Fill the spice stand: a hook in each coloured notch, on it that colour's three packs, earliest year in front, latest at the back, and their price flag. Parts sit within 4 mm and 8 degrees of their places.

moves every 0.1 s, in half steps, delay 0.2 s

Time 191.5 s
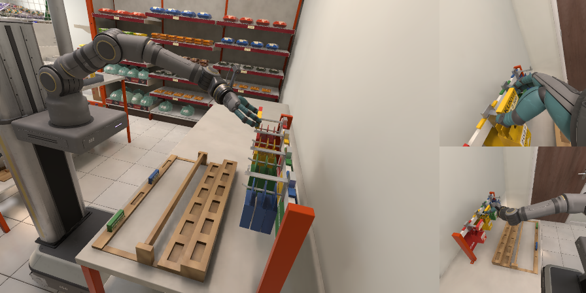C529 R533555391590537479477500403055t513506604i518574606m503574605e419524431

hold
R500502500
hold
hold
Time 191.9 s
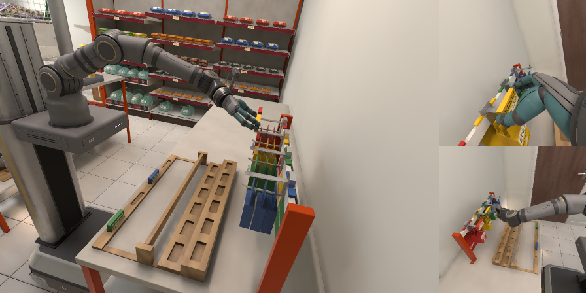C529 R533557391590537479477500403055t512506604i518574606m504574605e419524431

Rt502514499i499491500
R498500499
R499508497
R499516497t501511500i500493500m500495500
R501518498t500504500i500498500m500499500
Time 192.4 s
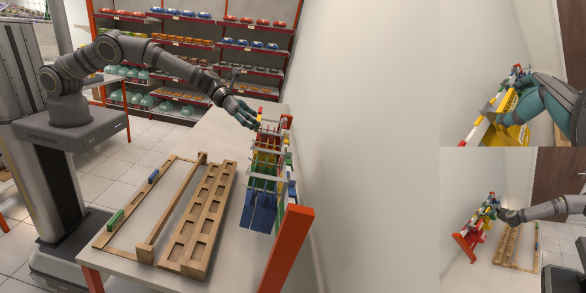C529 R533557391590537479477500403055t513506604i518574606m504574605e419524431

Rt499500500i500501500m500501500
Rt499499500i500502500m500502500
R498502499t499498500i500502500m500502500
Rt500498500i500502500m500502500
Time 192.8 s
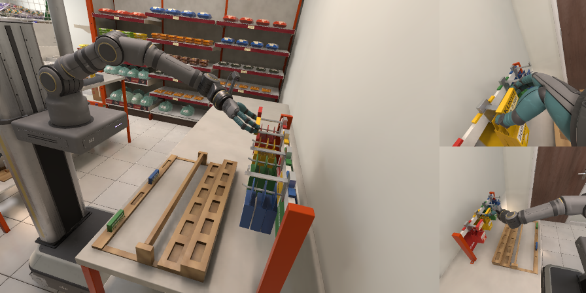C529 R533559391590537479477500403058t513504604i518575606m504575605e420525431

Rt500494500i500505500m500505500
Rt500494500
hold
hold
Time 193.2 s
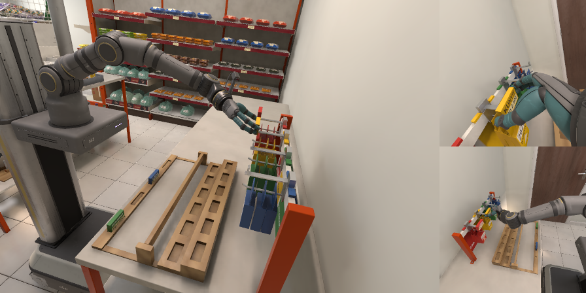C529 R533560391590537479477500403068t513499605i518580606m504580605e420525431

hold
R477496503
R452494506
R419500501
R398514490
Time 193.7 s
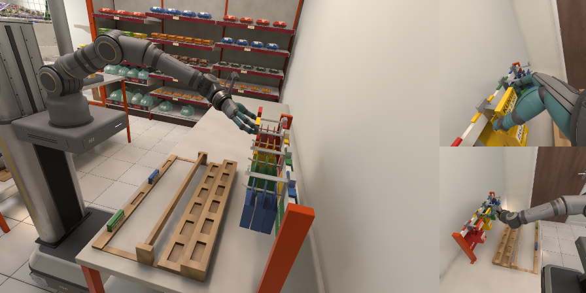C529 R530559391590537479477500403071t512497604i518581606m504581605e418522431

R386536472
R382556455
R383570443
R385578437
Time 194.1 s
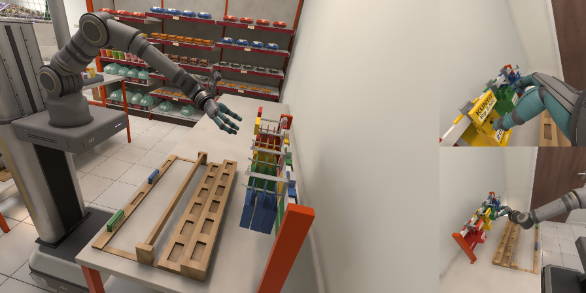C529 R514563389591537479477500403071t512497604i518581606m504581605e409511431

R386578435
R386580435
R385578437
R385578437e483500458
